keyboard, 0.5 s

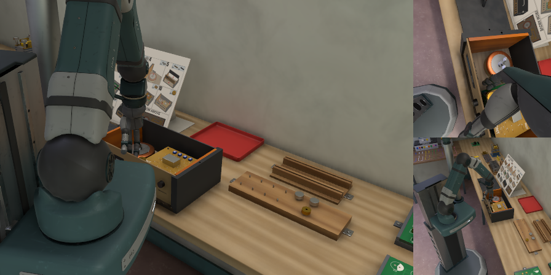R -184 600 998, -2 80 -60, 3 60 80, 96, tips 15 -12 123, 21 106 124, 4 106 125. Base. Camera 722, 2 48 88, 100 -5 0

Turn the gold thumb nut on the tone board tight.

> d25 w19 e3 middle 1 0 0
